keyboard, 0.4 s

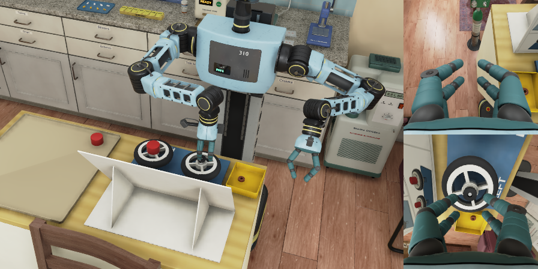R 55 981 1075, -1 100 0, 12 0 99, 43, tips 19 -30 131, 19 30 131, -19 30 131, -19 -30 131. L 359 971 961, -21 76 -61, -95 0 32, 24, tips 19 20 130, 19 -21 131, -19 -20 131, -19 20 131. Base. Camera 1112, 3 64 76, 100 -4 0

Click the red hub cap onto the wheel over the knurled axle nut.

R> a70 r3 w29 z4
